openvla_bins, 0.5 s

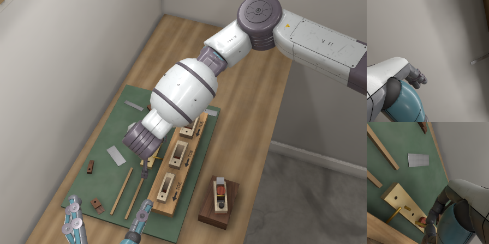R -82 47 1255, 56 1 83, -81 -22 55, 0, tips 24 47 133, 28 66 136, 9 56 79. L -143 166 744, 5 -90 43, 100 4 -3, 119, tips 22 14 152, 30 -130 154, 6 -130 154. Base. Camera 1130, 1 -58 -81

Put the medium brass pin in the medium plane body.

128 133 126 70 110 85 0 128 128 128 128 128 128 128 128 128 128 128 128 128 128 128 255 128 128 128 128 128 128 128 128 128 128 128 128
